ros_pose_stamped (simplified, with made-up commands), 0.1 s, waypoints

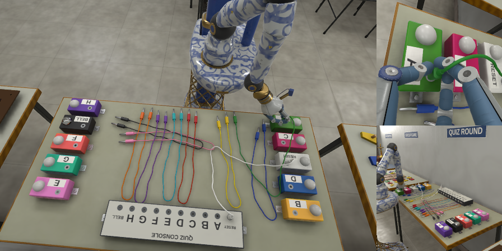R 364 308 79, 24 71 -66, 95 -32 0, 15, tips 0 -17 144, 12 -7 148, 14 6 138. Base. Camera 858 -105 844, -49 -1 -87, -7 100 3
pose: {position: {x: 0.3637, y: 0.3085, z: 0.0795}, orientation: {x: -0.741, y: -0.530, z: -0.336, w: 0.240}}
gripper: {position: 0.0151}
thumb: {thumb_x: 0.0000, thumb_y: -0.0172, thumb_z: 0.1436}
index: {index_x: 0.0120, index_y: -0.0072, index_z: 0.1475}
middle: {middle_x: 0.0143, middle_y: 0.0062, middle_z: 0.1382}
base: {forward: 0.0000, left: 0.0000, turn_left: 0.000}

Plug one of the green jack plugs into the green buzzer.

pose: {position: {x: 0.3618, y: 0.3078, z: 0.0812}, orientation: {x: -0.743, y: -0.530, z: -0.334, w: 0.236}}
gripper: {position: 0.0009}
thumb: {thumb_x: 0.0000, thumb_y: -0.0173, thumb_z: 0.1457}
index: {index_x: 0.0099, index_y: 0.0024, index_z: 0.1446}
middle: {middle_x: -0.0082, middle_y: 0.0078, middle_z: 0.1449}
base: {forward: 0.0000, left: -0.0010, turn_left: 0.000}
